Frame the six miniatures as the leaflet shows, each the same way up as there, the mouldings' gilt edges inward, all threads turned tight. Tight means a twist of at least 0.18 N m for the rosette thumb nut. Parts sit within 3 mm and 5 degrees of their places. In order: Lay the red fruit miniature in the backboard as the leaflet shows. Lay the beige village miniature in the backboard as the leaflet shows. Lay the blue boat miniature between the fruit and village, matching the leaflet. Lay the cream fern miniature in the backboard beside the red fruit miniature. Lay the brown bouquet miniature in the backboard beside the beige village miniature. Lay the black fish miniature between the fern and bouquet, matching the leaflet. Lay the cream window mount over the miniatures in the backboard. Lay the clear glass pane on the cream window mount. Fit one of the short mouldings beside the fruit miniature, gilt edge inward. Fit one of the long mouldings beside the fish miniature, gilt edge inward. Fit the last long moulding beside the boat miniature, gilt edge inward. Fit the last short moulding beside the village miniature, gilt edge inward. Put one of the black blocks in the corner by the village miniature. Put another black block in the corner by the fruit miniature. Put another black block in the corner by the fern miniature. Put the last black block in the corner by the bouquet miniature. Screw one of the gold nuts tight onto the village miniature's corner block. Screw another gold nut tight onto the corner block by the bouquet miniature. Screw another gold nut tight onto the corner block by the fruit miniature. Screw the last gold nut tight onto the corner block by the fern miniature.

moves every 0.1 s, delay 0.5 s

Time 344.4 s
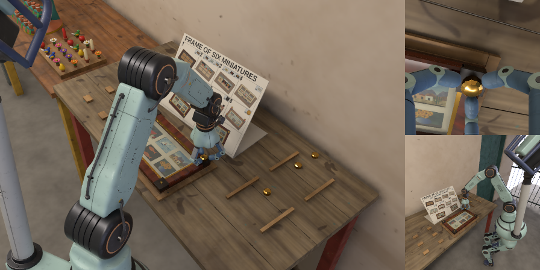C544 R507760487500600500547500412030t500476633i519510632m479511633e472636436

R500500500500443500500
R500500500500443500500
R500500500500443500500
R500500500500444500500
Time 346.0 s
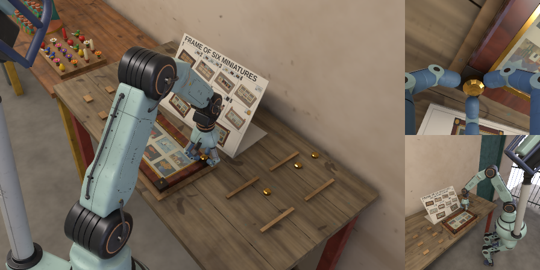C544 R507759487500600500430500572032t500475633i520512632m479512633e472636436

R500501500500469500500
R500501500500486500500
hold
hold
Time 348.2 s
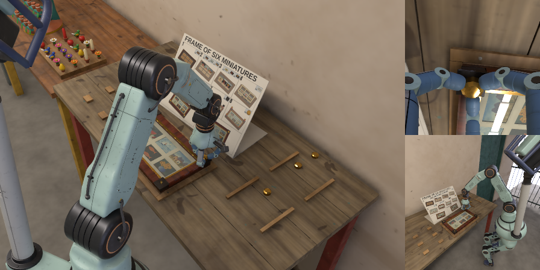C544 R507760487500600500401500485020t500482632i516508632m484510632e472636437

R501498500499556500500
R501498500500557500500i485493489
R501499500500556500500
R501498500500556501500
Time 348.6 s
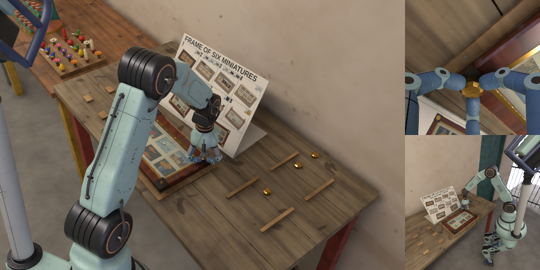C544 R507760487500600500422500563020t500482632i516509632m484510632e472636436

R501498500500554501500
R501498499500552500500
R501498499500550500500
R500498500500543501500
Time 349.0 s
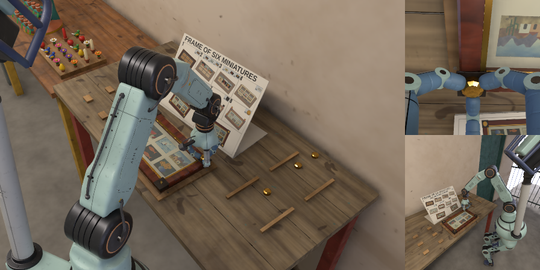C544 R507760487500600500495500600020t500482632i516508632m484510632e472636437

R500498500500538501500t500509494i485496490m510489491
R500498500500536500500t500510493i483496489m511487490
R500498500500533500500i482497489m510487491
R501498500500525500500i481499489
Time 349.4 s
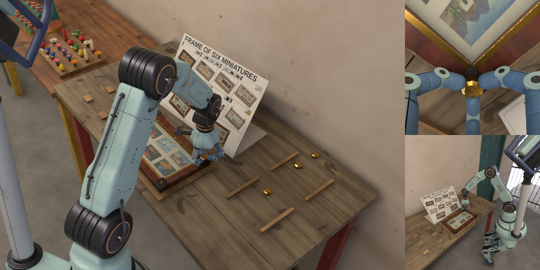C544 R507760487500600500570500572020t500482632i517507632m485510632e472636437

R501498500500517500500m509485490
R500498500500513500500
R500498499500512500500i481503489m509484489
R500500500500498500500
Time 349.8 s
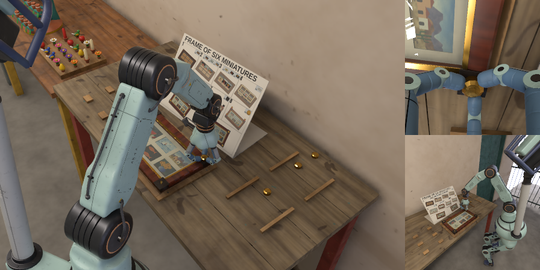C544 R507760487500600500598500520020t500482632i518505632m487511632e472636437

Ri481504489m509482489
hold
hold
Ri482504490m510482489
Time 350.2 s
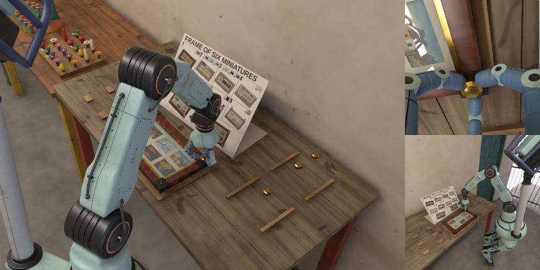C544 R507760487500600500600500491020t500482632i517502631m486512632e472636437

Rt500507496i487503494m508487493
Rt500502499i496501499m502496499
Rt500499500i501500500m499501500
Rt500497500i503501500m497502500
R500500499t500495500i505503500m495502500
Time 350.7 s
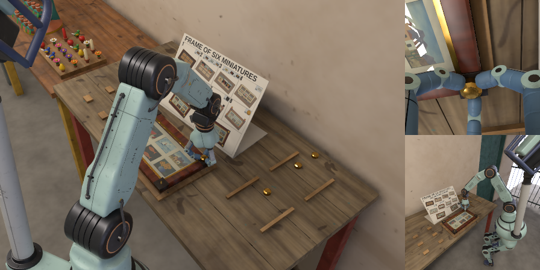C544 R507760487500600500600500493020t500481632i516504631m485512632e472636437

Rt500493500i506507500m493502500
Rt500495500i505508500m495500500
Rt500498500i502506501
hold
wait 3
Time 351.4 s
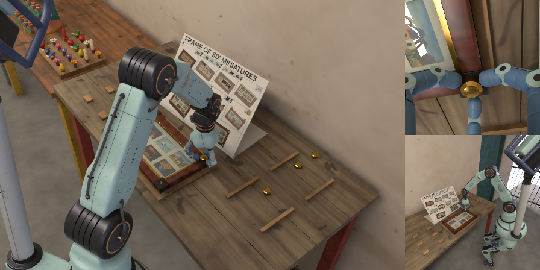C544 R507760487500600500600500493031t500476632i521507632m481514632e472636437

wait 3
R500501500
hold
hold
R501487499500498500500t500499501i501501500m499500500
R504474497500494500500
R514472491500481500500
R526477486500468500500
R533486483500460500500
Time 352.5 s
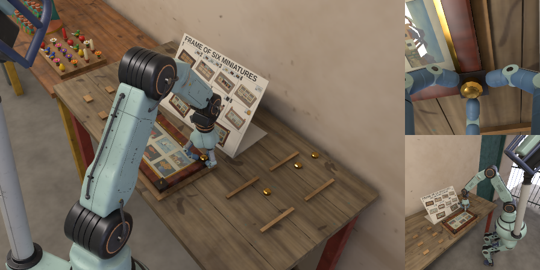C544 R507761487500600500600500493036t500474632i523513633m478514632e472636437

R534495482500457500500
R534500481500456500500
R535501481500455499500
R534501481500456499500
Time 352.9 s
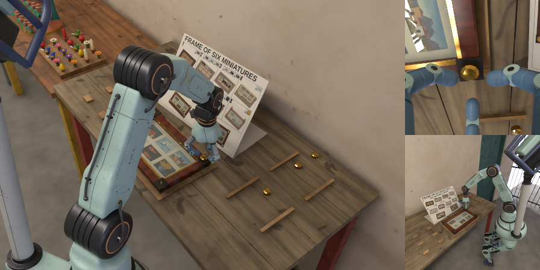C544 R509752485500600500600500506038t500473633i524514633m477514632e471632432

R534501481500456499500
R534500482500456499500
R534500481500456499500
R534500481500456499500
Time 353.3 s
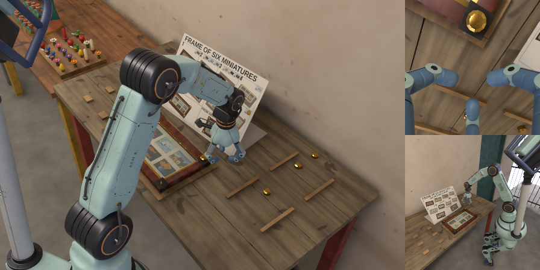C544 R524748477499600500577500564038t500473633i524514633m477514632e475632429

R533502482500457499500
R531510483500459499500
R527518485500464499500
R517523491500478499500
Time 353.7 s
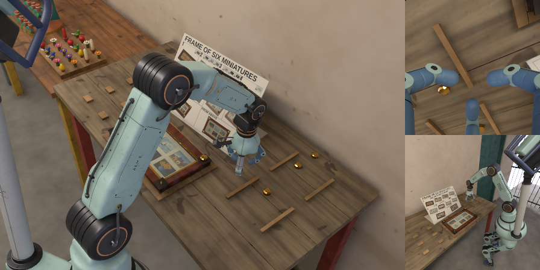C544 R538749468500600501521500598038t500473633i524514633m477514632e482635427

R507523496500491499500
R501515499
hold
hold
